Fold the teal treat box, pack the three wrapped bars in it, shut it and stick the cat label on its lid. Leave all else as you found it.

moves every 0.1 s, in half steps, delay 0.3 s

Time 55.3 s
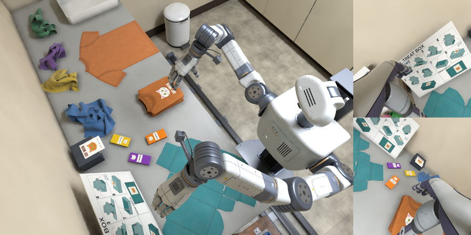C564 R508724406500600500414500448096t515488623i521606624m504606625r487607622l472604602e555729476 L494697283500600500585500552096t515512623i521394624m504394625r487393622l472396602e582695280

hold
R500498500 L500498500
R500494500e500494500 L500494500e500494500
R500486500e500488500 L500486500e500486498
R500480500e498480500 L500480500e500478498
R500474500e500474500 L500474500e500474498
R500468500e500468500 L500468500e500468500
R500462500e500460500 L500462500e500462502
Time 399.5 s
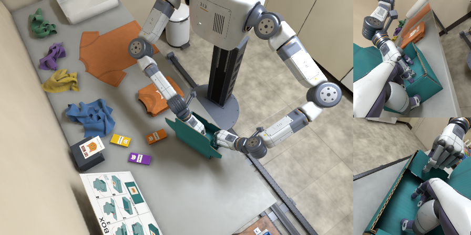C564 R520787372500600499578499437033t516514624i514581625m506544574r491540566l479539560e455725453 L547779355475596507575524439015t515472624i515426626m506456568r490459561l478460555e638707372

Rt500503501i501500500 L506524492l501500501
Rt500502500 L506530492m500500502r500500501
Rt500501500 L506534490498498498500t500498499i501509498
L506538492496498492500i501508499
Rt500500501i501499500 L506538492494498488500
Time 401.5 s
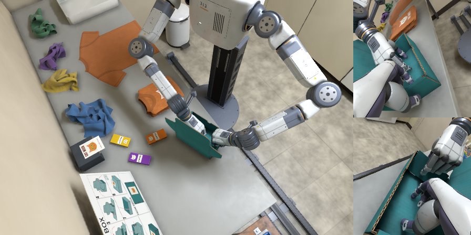C564 R520787372500600499578499437033t515514624i515581625m506544574r491540566l479539560e456725452 L546781355488599494579506438010t515470624i516435625m506455561r490458560l478460555e637706371

Rt500494500i499501500 L510502488t501483495i502515496m500502503
Lt501483495i502517495m500502501r500500499
Lt502483495i503519494m500502500l501500499
Lt502482494i503521493r500499499
Ri499503500 Lt502480493i503522492m500501499r500499499
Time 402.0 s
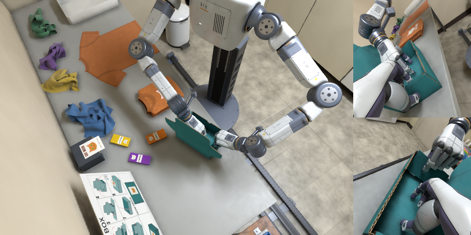C564 R520787372500600499578500437034t516512624i516579625m506544574r491540566l479539560e456725452 L547780355477597504576521438007t515467624i515436625m506454565r490458559l478459554e638707372

Lt502479492i504523491r499499499l500499499
Lt502478492i504524491r499500499
Ri499504501 Li505525490m500501499r500500498
hold
Rt500495501
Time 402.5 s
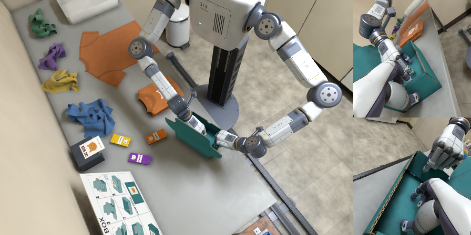C564 R520787372500600500578500437034t515512624i515580625m506544574r491540566l479539560e456725452 L547780355477597505576521439005t515466624i515436625m506455564r490457557l478458552e638707372

Ri500505500 Lt500478491i492524489r500499499l500500499
Ri499506500 L508506502502502500500
Lt501477490i492525488
L504510498t504476490i495527487
Ri499506500 L502516496i499527487
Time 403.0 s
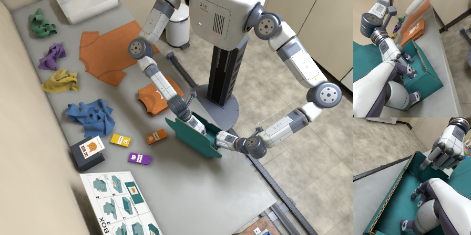C564 R520787372500600500578500437034t516513625i515580625m506544574r491540566l479539560e456725452 L547780354476597505577522440002t517464624i526439625m506455563r490457556l478458551e639707372

L500520494t507476490i504524490
Rt500494500 L500526494m500500501
Ri500503500 L500530494500500496500i503524489
L500532498496500490500t502476489
Ri501503500 L498534498494498488500
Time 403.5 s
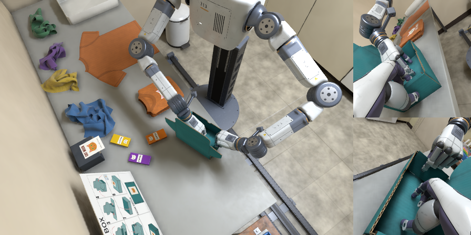C564 R520787372500600500578500437035t515513625i514583625m506544574r491540566l479539560e456725452 L547780355475597505576522439002t516464624i520439625m506454562r490457556l478458551e638707372

Ri501502500 L498536498494498488500
Rt500493500 L498538498494498488500
Ri501501500 L498538498494498488500
L498540498496498490500
Ri501500500 L498540498496500490500
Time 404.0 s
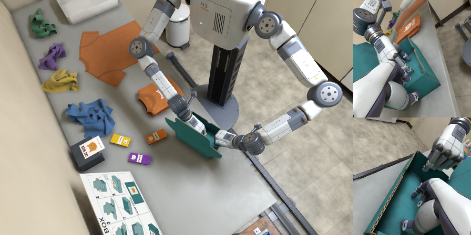C564 R520787372499600499578500437035t515513624i514583625m506544574r491540566l479539560e456725452 L547781355484599498578511439000t515464623i516443623m506454560r490457556l478458551e638706371

L498542498498500490500
L498542498498498492500t503477491i503517492
Rt501494500i501499500 L498544500498498492500
L498544500498500490500
Ri501498500 L500544500
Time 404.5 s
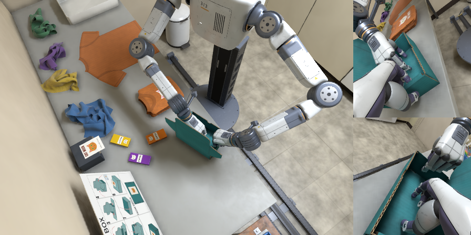C564 R520787372499600499578500437036t514513624i515583625m506544574r491540566l479539560e456725452 L547781355492599491580501440000t515463622i519445623m506455559r490457556l478458551e637705370

Ri501498501 Li495515493m500500504
Rt501494501
Ri501497501
hold
Rt502495500
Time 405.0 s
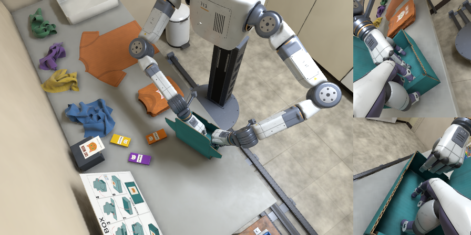C564 R520787372500600499578499437036t515512624i515583625m506544574r491540566l479539560e456725452 L546782354495599488580496440000t517465623i521447622m506455559r490457556l478458551e636705370

Ri500497500 L502542500t501479492i499512494
Ri500496500 L502544500502500498500t501481494i498509496
L502544500502500496500t501483494i499508496
L504544500502502496500t501483495i501506498
Lt501483495
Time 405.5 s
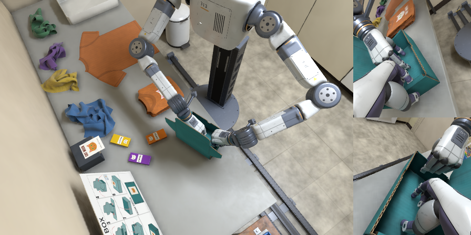C564 R520787372500600499578499437036t515512624i515583626m506544574r491540566l479539560e456725452 L546782355496599488580496440000t516466623i517447622m506455558r490457556l478458551e636705370

L504544500502500498500t501484495i501505499
Rt503496501i501495499
L504542500502500496500t501484495i500504498
hold
L506542498
